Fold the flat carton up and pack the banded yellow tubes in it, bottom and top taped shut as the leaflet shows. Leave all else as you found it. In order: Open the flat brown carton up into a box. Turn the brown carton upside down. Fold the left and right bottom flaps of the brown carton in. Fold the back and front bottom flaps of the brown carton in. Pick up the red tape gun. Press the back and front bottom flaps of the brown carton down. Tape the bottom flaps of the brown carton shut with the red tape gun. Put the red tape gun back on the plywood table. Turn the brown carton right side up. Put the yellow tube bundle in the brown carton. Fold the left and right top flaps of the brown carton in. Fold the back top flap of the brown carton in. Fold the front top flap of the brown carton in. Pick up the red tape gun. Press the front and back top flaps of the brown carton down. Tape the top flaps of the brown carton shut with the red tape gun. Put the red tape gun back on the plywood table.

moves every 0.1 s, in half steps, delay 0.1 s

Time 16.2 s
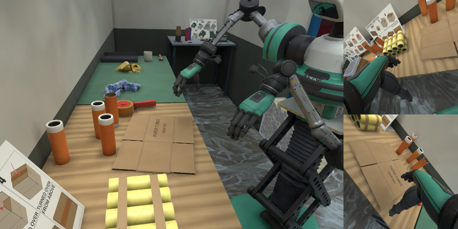C528 R523606509501600500413501452096t515488623i521606624m504606625r487607622l472604602e597515571 L562599412501600500587500549096t515512623i521394624m504394625r487393622l472396602e637606391

hold
R500494500 L500492500
R502478500e504490508 L500478500e502486518
R502460500e506480512 L500460500e509470528
R500446502e504468514 L502446502e509458530
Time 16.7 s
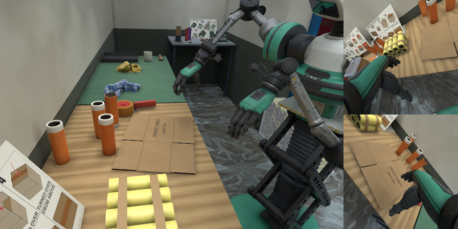C528 R523603508501600500413501452096t515488623i521606624m504606625r487607622l472604602e598514572 L562596412501600500587500549096t515512623i521394624m504394625r487393622l472396602e637606392

R502446502e504466510 L504446502e505456528
R500448500e504466510 L500450500e505458524
R498456498e502470508 L498458498e508460520
R498464498e498472508 L498464498e510462522
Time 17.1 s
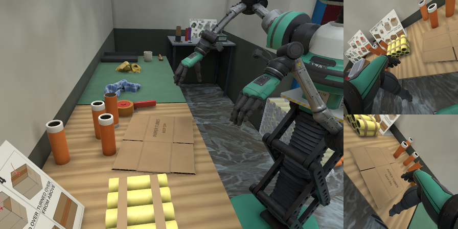C528 R523592509501600500413501452096t515488623i521606624m504606625r487607622l472604602e599507574 L562584412501600500587500548096t515512623i521394624m504394625r487393622l472396602e638596398

R500474500e494476508 L500474500e516466522
Le514482520
hold
hold
